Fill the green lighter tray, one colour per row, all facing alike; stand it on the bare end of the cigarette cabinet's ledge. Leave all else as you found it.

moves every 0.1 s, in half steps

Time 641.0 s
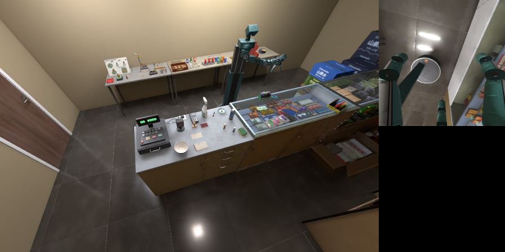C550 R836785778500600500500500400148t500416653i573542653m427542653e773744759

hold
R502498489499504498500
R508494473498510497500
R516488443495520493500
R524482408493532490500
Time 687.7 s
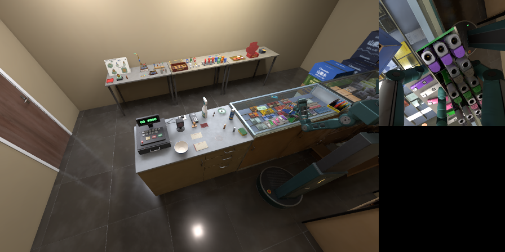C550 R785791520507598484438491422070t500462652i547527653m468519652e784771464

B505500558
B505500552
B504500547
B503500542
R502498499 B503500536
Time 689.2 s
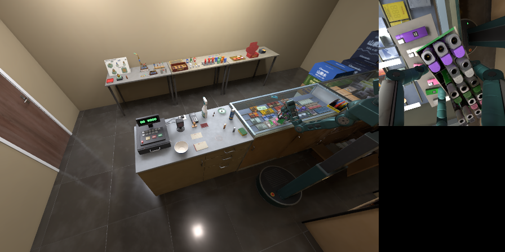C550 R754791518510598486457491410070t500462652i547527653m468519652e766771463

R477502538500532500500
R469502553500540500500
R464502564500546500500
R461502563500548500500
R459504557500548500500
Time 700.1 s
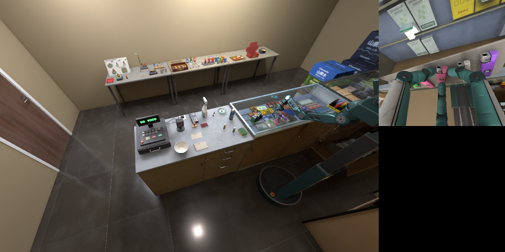C550 R752807532499587451585475454029t500477653i519511652m479512652e778753488

Rt500505500i498499501m504498500
Rt500501500i502501501m504498500
Ri501500500m502499500
Rt500509496i489494495m510494495
Rt500518492i479488488m519489488
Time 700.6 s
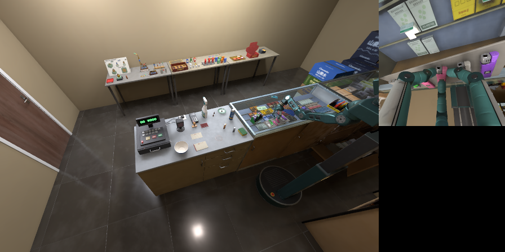C550 R752807533498587450585475454020t500479652i517510651m487508650e778753488

Rt500524487i473484482m525486482
Rt500522488m517490488
Rt500522489i476486484m507496496
Rt500520490i477487486m498501503
Rt500517492i477487486m496502505
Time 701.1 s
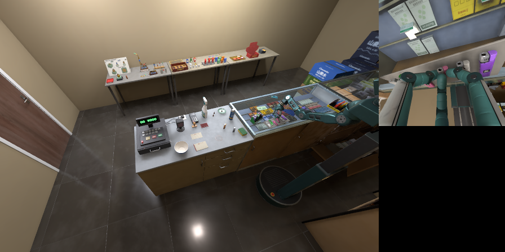C550 R753806533498587451585475454010t500486649i516509652m506497638e778753488

Rt500511496i477487486m496503504
Rt500507498i481489489
Rt500503498i491495495m499501501
Rt500500499i501500500m501499498
Rt500500499m501500498
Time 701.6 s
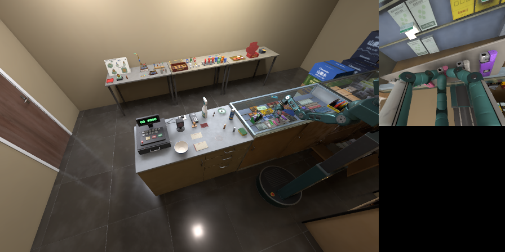C550 R753806533499587450585475454009t500485649i517510652m504498639e778753488

Rt500499500i502501500m500500499
Rt500499500i503502501m498501501
Rt500497500i505503501m496502501
Rt500487502i512507502m481511509
Rt500481503i516509502m475515511
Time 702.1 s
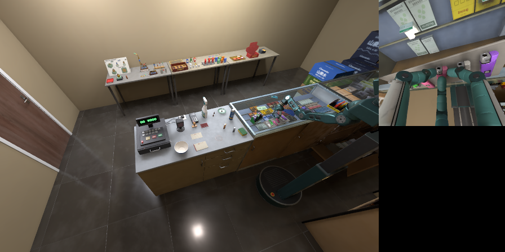C550 R753807532499587450585475454019t500475651i519511651m494503644e778753488

Rt500480502i517510502m476514510
Rt500490501i518510502m483510505
Rt500492502i516509502m490506503
Ri514508502
hold
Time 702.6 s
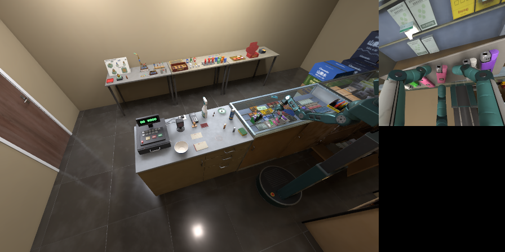C550 R752806532499587450585475454049t500466651i529517651m473516652e778753488

Rt500494502i512507502
hold
Rt500494503i511506503
Rt500493503
hold
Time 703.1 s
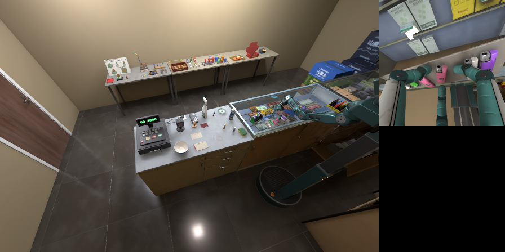C550 R752806532499587451585475454051t500467652i531518652m472516652e778753488

R503502501t500501501i501501501m503498500
R503482501t500505500i497498500m504498500
R498462501
R497448499t500506499i495497499m503498500
R498452497i495497500
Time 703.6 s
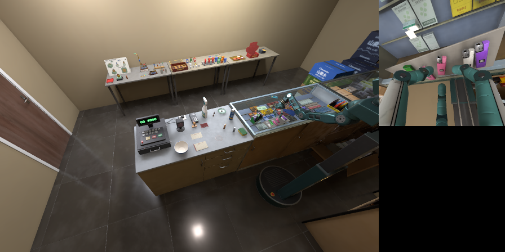C550 R752800533499587450585475454043t500471653i529517652m476514652e778753488

R499474498
Ri496498500
Rt500506498i493496497m507496497
Rt500500501i499499500m500500501
R500500500t500499501i500500501m499501501
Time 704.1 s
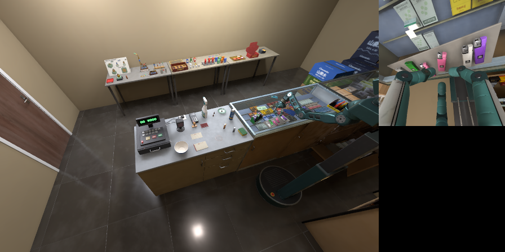C550 R752796533499587450585475454033t500475652i522513651m479512652e778752489

Rt500497501
R502508499
R501520502
R502534503
R501544504
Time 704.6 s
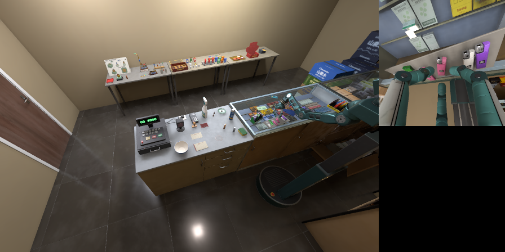C550 R753801533499586450585475454037t500473653i524514653m477513653e778752489

R501542502
R501530502
R500516500
R500506500
hold
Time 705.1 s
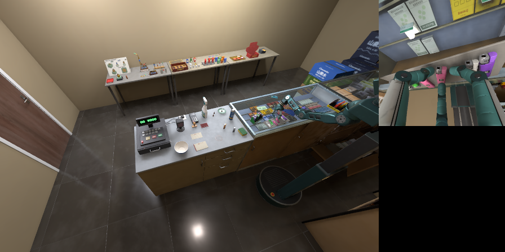C550 R753807533498587450585475454037t500473652i523514653m477513653e778752489

hold
Rt500504500i495497500m504498500
Rt500505500m505497500
Ri495497500
Rt500505500i495497500m505497500
Rt500502500i498499499m501499499
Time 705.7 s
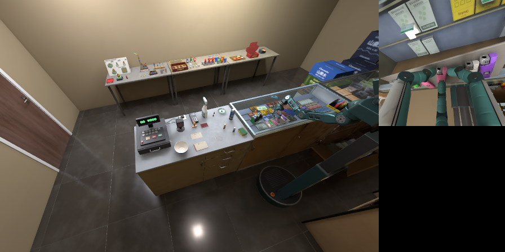C550 R752807533498587450585475454027t500478652i519511653m481511653e778752489

Rt500507497i490494495m509495495
Rt500515493i480488488m518489489
Rt500519491i476486485m521488487
Rt500512495i485491492m508495496
Rt500507497i491495496m494503504
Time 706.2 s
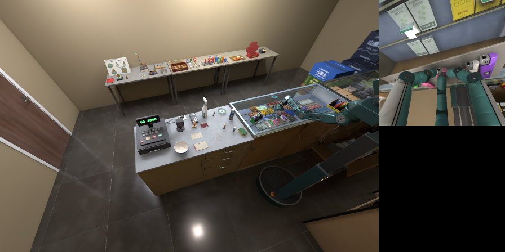C550 R753807533498587450585475454009t500480652i516509652m500500642e778752489

Rt500506497m490506507
Ri492495496
hold
R500494500
R498480501t500507497
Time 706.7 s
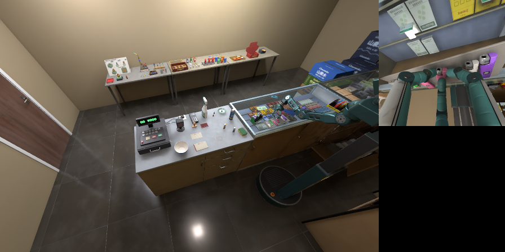C550 R753807533499587450585475454017t500479652i517510652m491505648e778752488

R491456504504496502500i491494495m501500499
R475426510513492508500
R459406514522488514500
R445398511528482520500t500509496i490494495m501499499
R434398507535476522500t500511495i487492493m504498498
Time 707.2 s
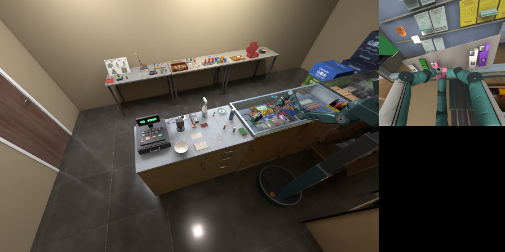C550 R746790536495592461590487458016t500479652i517510652m492504647e775752488

R424408499544472525500t500514494i484490491m507496496
R412426493553468531500t500516493i481488489m508495495
R405454485560468534500t500517491i479487487m508495494
R401474481565472535500t500518491i478486486
R405482475568478535500t500517492i479487487m502499499
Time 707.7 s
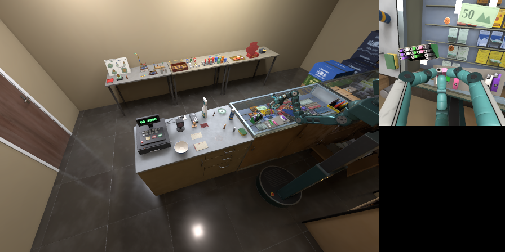C550 R723770536474597504596526488010t500480651i516510652m501499641e769761479

R416474470571482536500t500516492i480487487m499500501
R431458460573488535500t500515492i480488488m498501502
R446450450573494535500t500515493i481488489
R458460439570494534500i481488489
R470484438563496532500i481488489
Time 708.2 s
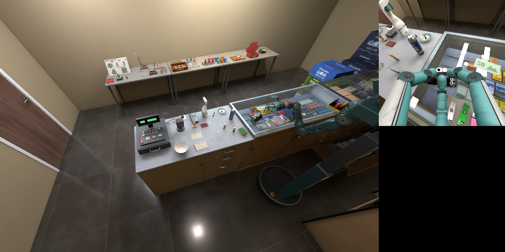C550 R701758524442557559581551531010t500480651i516509652m501499642e772777452

R485520447551498528500
R502556460539504522500i482488489
R522586475526514513500
R534600489517520507500t500511495i487491493m495503503
R533604502511522502500t500506498i493495497m489506507
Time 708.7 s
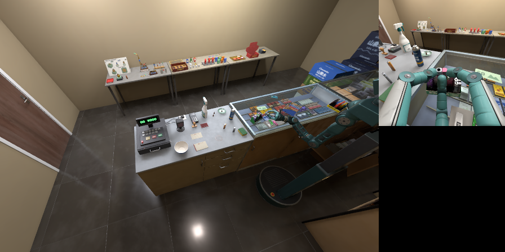C550 R703773515441524577575551542009t500480651i516509652m500500643e786784425

R524592513508518497500i493495497
R508564519504510495500i493495496
R495534518i493494496m498501500
R495512511i493494497
Rt500507497i493494497
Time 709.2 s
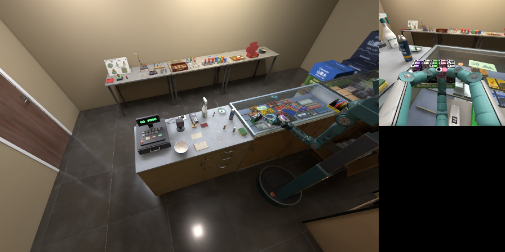C550 R706788519448522583579548537017t500479652i517510652m491505648e787784423

Ri492494496m501500500
Ri491493496
Ri491493495
Rm498501503
Rm490506503
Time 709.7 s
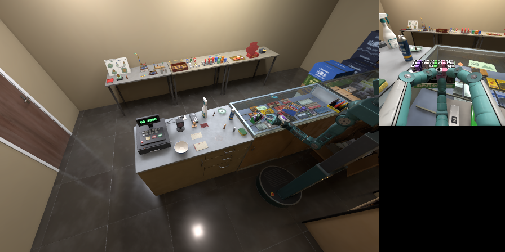C550 R706788519448522583579548537017t500479652i517510652m491505649e787784423

Ri491495496m491505502
Rm492505501
Rt500508497m491505501
Rm490506502
Rm490506502
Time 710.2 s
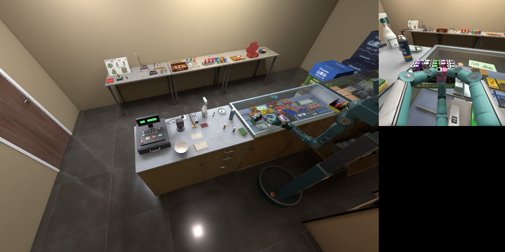C550 R706788519448522582579548537027t500479652i517510652m478513652e787784423

Rm490506501
hold
hold
hold
hold
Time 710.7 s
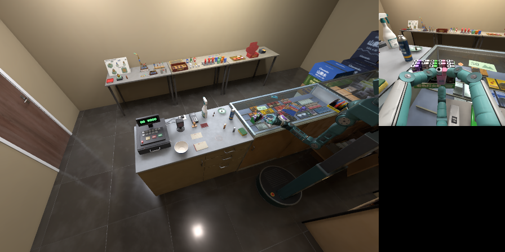C550 R706788519448522582579548537035t500480652i517510652m468519653e787784423

R496500508501500502500
R493500515504502502500
R489500522
R485502525
R488506521
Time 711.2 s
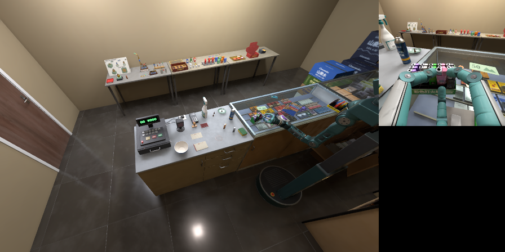C550 R703788524449520583579548537035t500480652i517510652m468519653e784783427

R490510517
R494512512
R496510505
R498508501
R500508500
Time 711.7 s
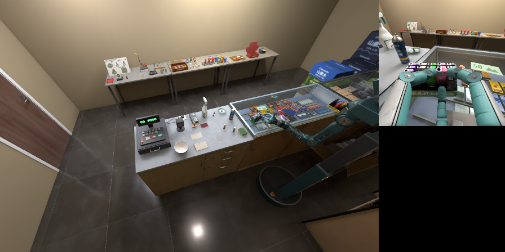C550 R702791526449520583579548537035t500480652i517510652m468519653e782783430

R500506500
R502504499
R501502497
R502502496
R502500496
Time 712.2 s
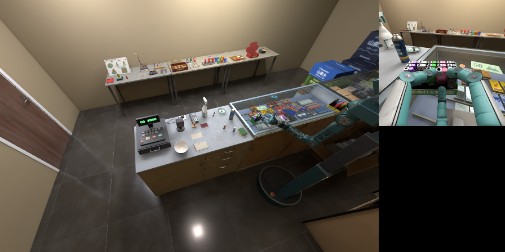C550 R702792525449521583579548537035t500480652i517510652m468519653e783783429

R502500496
R500500500496498498500
R498498504491498494500
R494496509484500491500
R492494513479500488500
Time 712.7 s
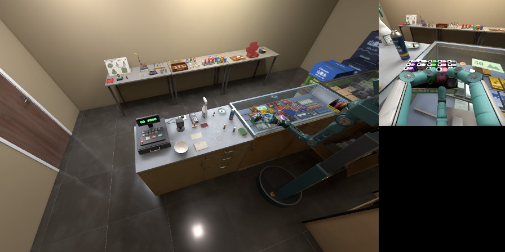C550 R701791526449530581581547534035t500480652i517510652m468519653e782783430

R492494513478500486500
R492496513479500488500
R492498513479500488500
R492498513482500488500
R496500508488502494500
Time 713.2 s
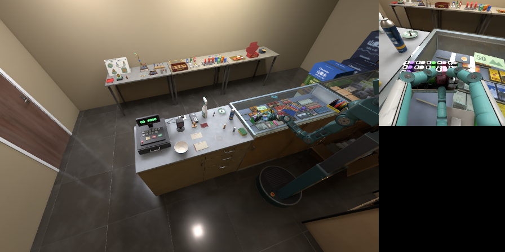C550 R700791529453548574586543526035t500480652i517510652m468519653e778782437

hold
hold
hold
hold
Rt500506498i493496497m498501500
Rt500502499i498499499m499500500
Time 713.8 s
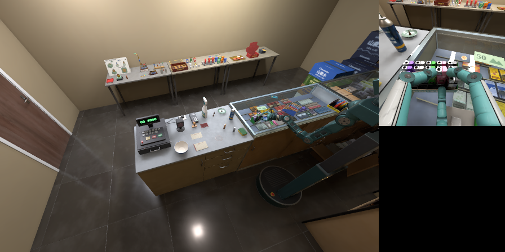C550 R699791529454550574587543525035t500480652i517510652m467519653e777782437

Rt500499500i501500500
Rt500499500m499500500
Rt500498500i501501500m498501500
Rt500498500i502501500
Rt500492500i506504500m495503500
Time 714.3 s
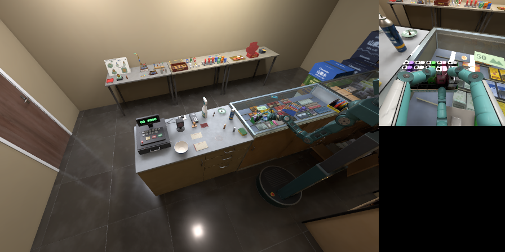C550 R699791529454550574587543525041t500476652i520511653m465520653e777782437

Rt500490500i510506500m496502500
Ri508505500m498501500
Rm501499500
Rm503498500
Rm504498500
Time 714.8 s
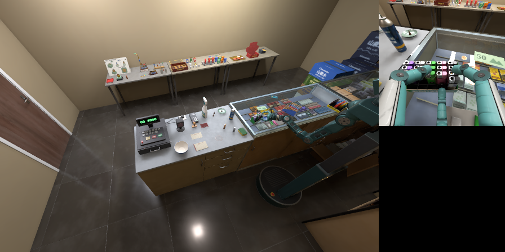C550 R699791529454550574587543525055t500467652i529517653m464521653e777782437

Rm504497500
Rm504497500
Rm505497500
hold
hold
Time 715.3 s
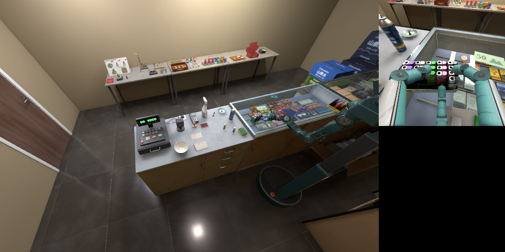C550 R699791529454550574587543525051t500467652i529517653m470517653e777782437

hold
hold
hold
hold
R504486495500498500500t500505500i495497500m505497500
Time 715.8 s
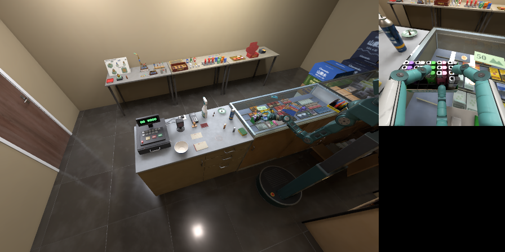C550 R699791529454550574587543525050t500467652i529517653m471517653e777782437

R505466494499498498500
R511446505490496492500t500501500i498499500m501499500
R519436524480496485500t500506498i492495497m508495497
R540452555465500473500t500501500i499500500m501499500
R563478581451504464500
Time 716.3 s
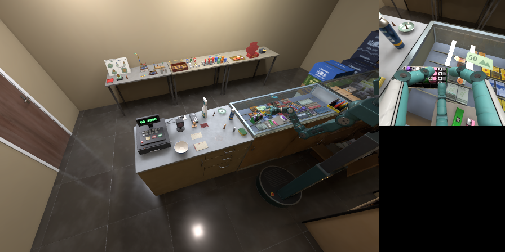C550 R706779536462569561592534519035t500473652i522513652m478513652e772778449

R586496582444508461500
R600508567445510463500
R609514546446510467500
R615516530447510469500
R617518519449510472500
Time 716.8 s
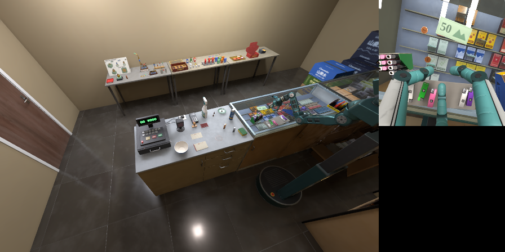C550 R736783549493598519600507499039t500472652i524514653m476514653e771760480

R618520509449510475500
R615528498450512476500
R612534490454512479500
R603538480456510482500
R588540476461508486500
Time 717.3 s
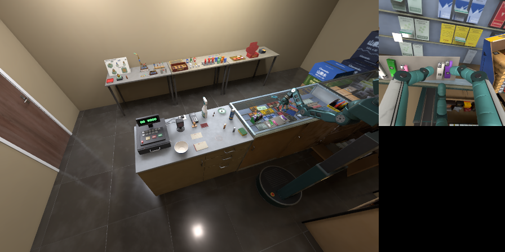C550 R767791546511596474599486491039t500472652i524514653m476514653e781746494

R554540480477504492500
R520536491492502496500
R503524498499500498500
hold
hold
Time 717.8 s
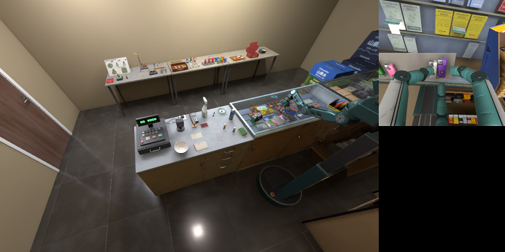C550 R772797544514593467598482491039t500472652i524514653m476514653e784744495

hold
R501512502
R501524504503502501500
R499530506
R498534504
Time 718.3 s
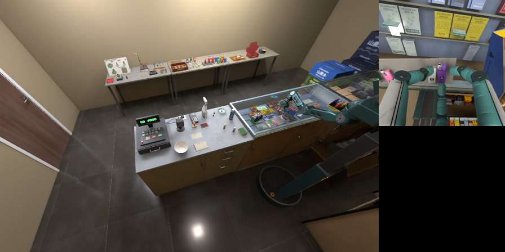C550 R772802544513594468598483490039t500472652i524514653m476514653e784744495

R499530503
R502522499
R504512495500500500500
R503506491497500499500
R503502491494500499500
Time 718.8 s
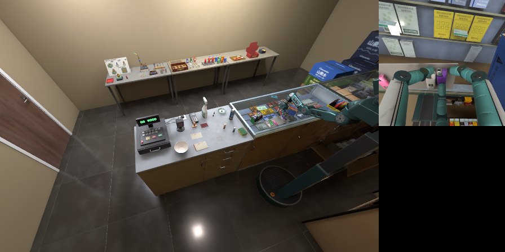C550 R772807543513593467598482490039t500472652i524514653m476514653e784744495

R503500491493500497500
R504500492
R503504493496500498500
R503506498496500498500
R502506499
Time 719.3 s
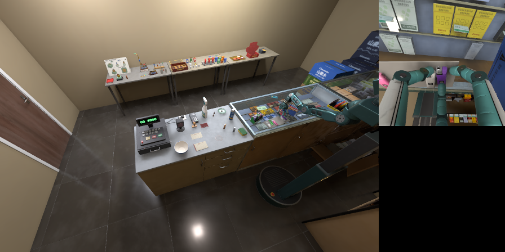C550 R773807542515592463598480491039t500472652i524514653m476514653e784742496

R502506499
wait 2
Rt500505500i496497500m505497500
Rt500510500
Ri495497500
Rt500505500i495497500m505497500
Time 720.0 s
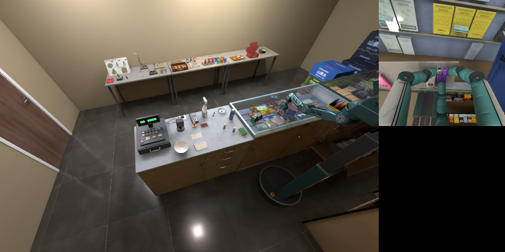C550 R773807542515592463598480491028t500480652i520512652m480511653e784742497

Rt500500499i499499500m502499500
Rt500508496i488493494m511493494
Rt500517492i479488488m520489488
Rt500521489i475486484m523487484
Ri475486484m516491489
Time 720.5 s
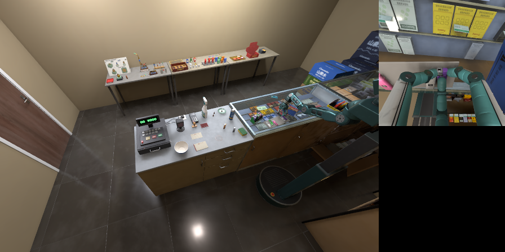C550 R773808542515592463598480491013t500482651i518510652m495503645e784742496

Rt500514493i482489489m501500500
Rt500507497i489494495m488507509
Rt500506498i491495496m485508510
Rt500506498
R498492501t500509496i488493494m498501500
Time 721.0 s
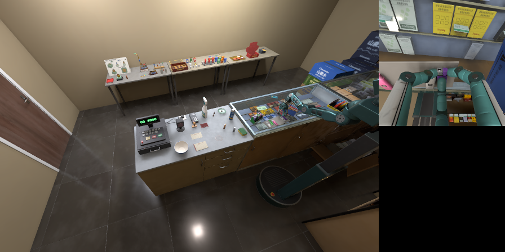C550 R773807542515592463598480491015t500481652i518511652m493504647e784742497

R495476503t500511495i486492492m504498497
R478452510505496504500t500507497i491495496m499500500
R450430522515492511500m499501501
R425420525525488519500
R408418525529484524500t500509496i489493495m501500500
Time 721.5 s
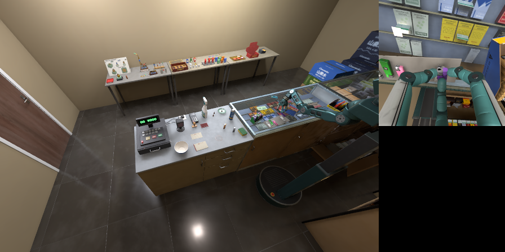C550 R763793547509596474599489494016t500481652i518511652m492505647e781744495

R399424519530482526500t500511495i486492493m504498498
R393426513534480528500t500512494i484490492m506497497
R390436503535478529500t500514493i482489490m507496496
R386444496538478530500t500515493i480488489m506496496
R382454487540480533500t500516492i479487487m506497496
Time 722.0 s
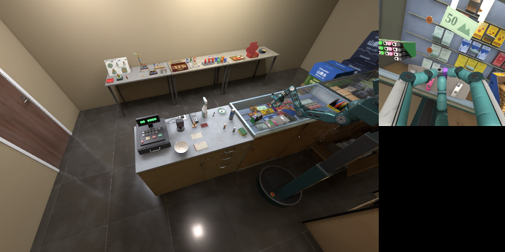C550 R733775550486599506598513514010t500482651i518510652m499501643e772748491

R380460481539482536500i479488488m503498498
R380466474541482535500t500515493i480488489m500500501
R381470468542486536500t500514493i481489490m498501502
R386468458544490540500
R392462446546494541500t500513494i483490491m497501501
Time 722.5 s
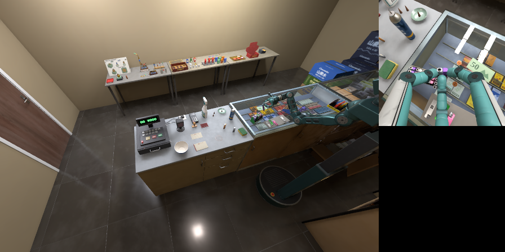C550 R699764543452579538586534538009t500482651i518510652m500500643e764760477

R405454432547500543500
R422446418547506543500t500512494i484490491m498501501
R440442403545510544500
R461446391545508547500
R480468390541504545500t500513493i483490490m501500499
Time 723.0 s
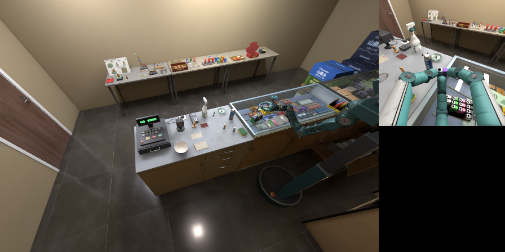C550 R679749520431532565571547552011t500482651i518510652m498501644e765776450

R494502400532502539500
R509540426522506531500
R524574454510514522500t500515493i481489489m502499499
R536600478501520509500t500516492i479488488m503498498
R543614492498524497500t500511495i485491492m498501502
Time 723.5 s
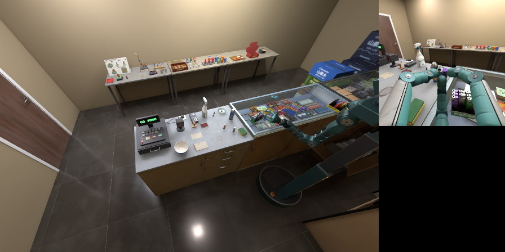C550 R683761502434504575565554554009t500482651i518510651m500500643e782783427

R542616500495522489500t500506498i492495496m491505506
R533614509495520486500i492495496
R517592515495514489500
R504558519498508494500
R495526518t500508497i491494496m500500499
